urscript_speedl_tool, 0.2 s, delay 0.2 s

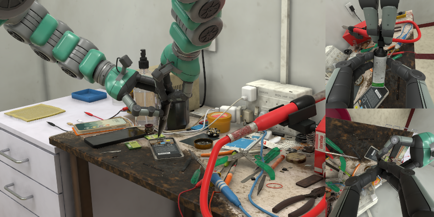R 2 315 1189, -24 78 58, -68 -56 47, 0, tips 0 -4 145, 12 6 146, -12 4 145. L -17 351 1225, 83 45 -32, -51 40 -76, 25, tips 0 21 145, 12 -19 146, -12 -21 146. Camera 505, -1 28 96, 100 4 0

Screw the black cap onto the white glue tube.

speedl(in_tool([-0.001, 0.001, -0.002, 0.00, 0.00, 0.00]), a=5) # right
rq_move(231) # right
set_thumb([0.000, -0.066, 0.010]) # right
set_index([0.000, 0.050, 0.008]) # right
set_middle([0.000, 0.052, 0.006]) # right
speedl(in_tool([0.000, 0.000, 0.000, 0.00, 0.00, 0.00]), a=5) # left
rq_move(236) # left
set_thumb([0.000, 0.000, 0.000]) # left
set_index([0.000, 0.000, 0.000]) # left
set_middle([0.000, 0.000, 0.000]) # left
